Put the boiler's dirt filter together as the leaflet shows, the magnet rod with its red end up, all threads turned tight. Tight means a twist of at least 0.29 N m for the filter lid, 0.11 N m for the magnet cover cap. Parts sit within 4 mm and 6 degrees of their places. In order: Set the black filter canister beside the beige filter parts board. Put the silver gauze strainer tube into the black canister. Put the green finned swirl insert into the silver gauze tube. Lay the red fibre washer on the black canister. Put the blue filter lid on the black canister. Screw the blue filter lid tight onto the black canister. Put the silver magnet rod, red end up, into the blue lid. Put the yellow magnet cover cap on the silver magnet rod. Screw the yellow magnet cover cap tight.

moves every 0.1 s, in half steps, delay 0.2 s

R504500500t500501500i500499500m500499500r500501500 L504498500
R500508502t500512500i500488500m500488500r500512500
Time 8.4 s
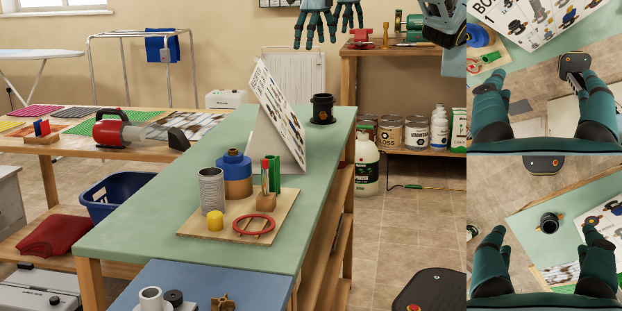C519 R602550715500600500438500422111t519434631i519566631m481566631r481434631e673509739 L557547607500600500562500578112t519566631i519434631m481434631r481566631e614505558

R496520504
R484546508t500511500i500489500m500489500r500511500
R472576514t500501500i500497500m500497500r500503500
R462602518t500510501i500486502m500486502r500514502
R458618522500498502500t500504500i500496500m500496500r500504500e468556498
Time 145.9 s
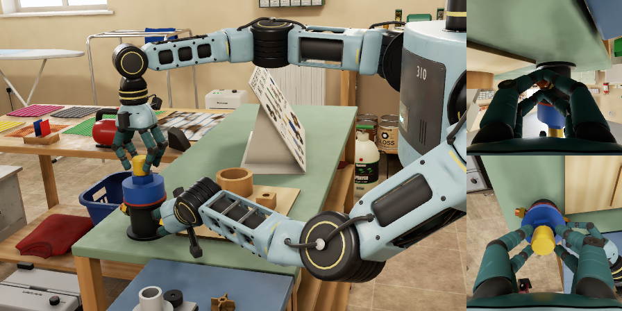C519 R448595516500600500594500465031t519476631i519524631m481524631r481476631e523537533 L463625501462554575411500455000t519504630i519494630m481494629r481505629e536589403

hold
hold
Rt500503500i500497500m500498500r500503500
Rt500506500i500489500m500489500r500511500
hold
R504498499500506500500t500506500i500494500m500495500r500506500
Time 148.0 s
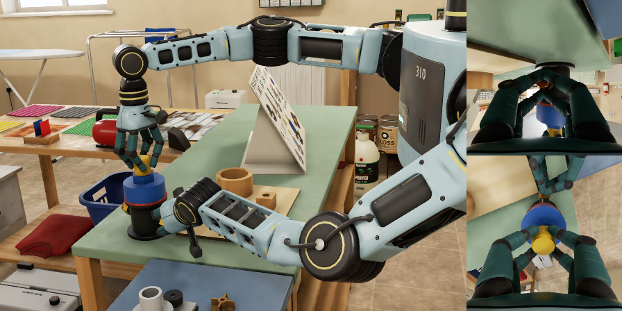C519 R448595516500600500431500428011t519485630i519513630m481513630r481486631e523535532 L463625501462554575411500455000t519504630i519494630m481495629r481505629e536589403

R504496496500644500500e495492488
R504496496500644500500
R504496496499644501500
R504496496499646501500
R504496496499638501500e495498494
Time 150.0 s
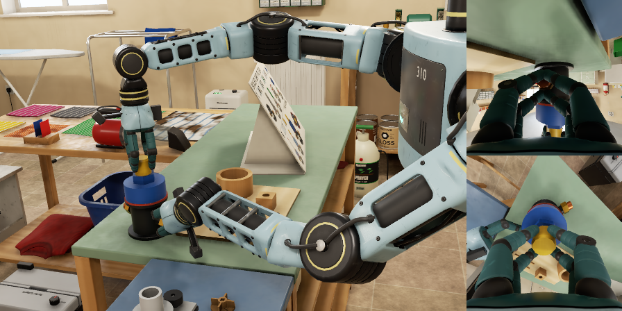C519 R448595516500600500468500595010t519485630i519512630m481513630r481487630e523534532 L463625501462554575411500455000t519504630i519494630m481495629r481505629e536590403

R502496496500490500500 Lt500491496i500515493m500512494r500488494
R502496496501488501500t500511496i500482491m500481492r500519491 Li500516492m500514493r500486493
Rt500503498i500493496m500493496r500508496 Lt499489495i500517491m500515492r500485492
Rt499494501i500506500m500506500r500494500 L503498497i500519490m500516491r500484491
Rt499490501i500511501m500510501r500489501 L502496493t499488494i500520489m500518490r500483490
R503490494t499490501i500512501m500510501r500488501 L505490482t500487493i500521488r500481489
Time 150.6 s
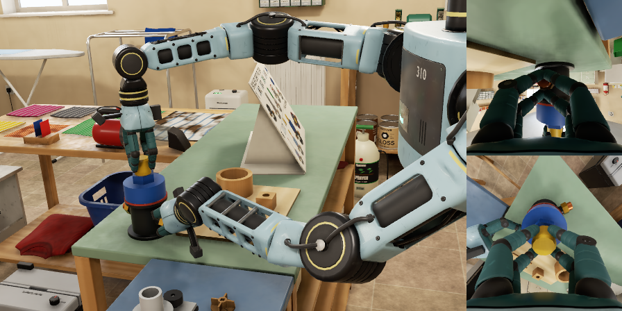C519 R448595516500600500463500593011t520486630i519513630m481514630r481487630e523534532 L463625501462554575411500455000t519504630i519494630m481494630r481505630e536590403

R504480496t500494501i500510501m500508501r500489501 L509480468t500486493i500522488m500520489
R506464497t500498500i500504500m500504500r500496500 L514470453t500489494i500519489m500517491r500483491
R509442498i500501500m500501500e503470494 L520462442t500499498i500506496m500505497r500495497
R516426497t500492500i500508500m500508500r500493500 L526458433t500511501i500491500m500491501r500510501
R524418497 L529454431t500515501i500486501m500486502r500515502
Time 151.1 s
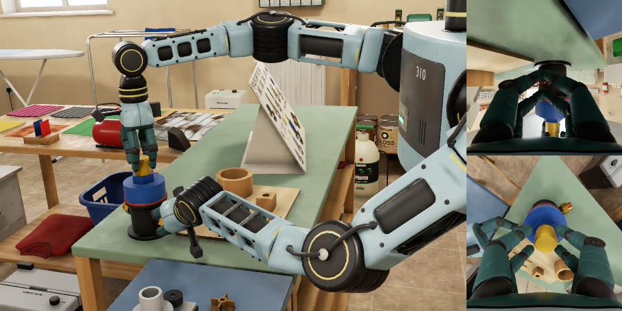C519 R448593516500600500462500593034t519475631i519526631m481525631r481474631e523533532 L463623497462554575411500455000t519504630i519494630m481495630r481505629e536592399

R530426497r500493500 L528460439
R527442497i500503500 L522466453m500491501
R520462498499500499500 L516478470
R511480498
R506490497
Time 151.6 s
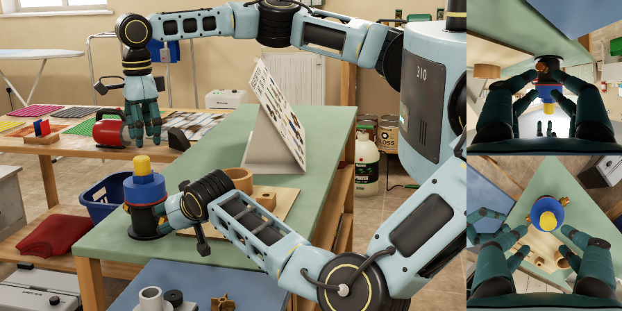C519 R452579515499600500462500593049t519468631i519533631m481532631r481468631e526525535 L468615485462554575411500455022t519519631i519482631m481482631r481519631e539596386

L502498496
hold
hold
hold
hold
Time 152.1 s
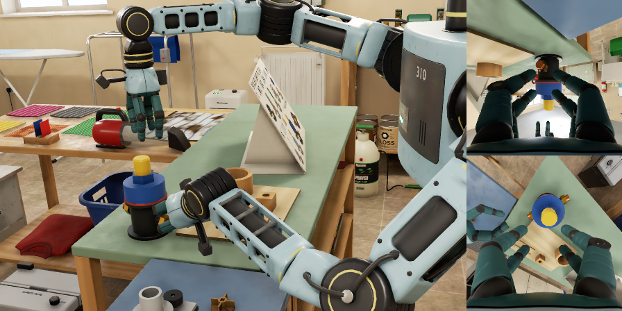C519 R453576515500600500462500593049t519467631i519533631m481533631r481467631e527524536 L469614483462554575411500455024t519520631i519480631m481480631r481520631e539596384

hold
hold
hold
hold
hold
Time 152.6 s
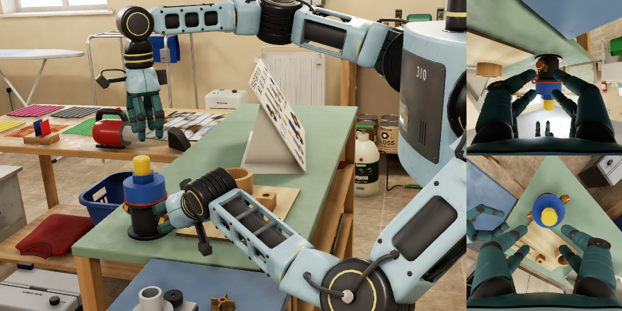C519 R453576515500600500462500593049t519467631i519533631m481533631r481467631e527524535 L469614483462554575411500455024t519520631i519480631m481480631r481520631e539596384

done
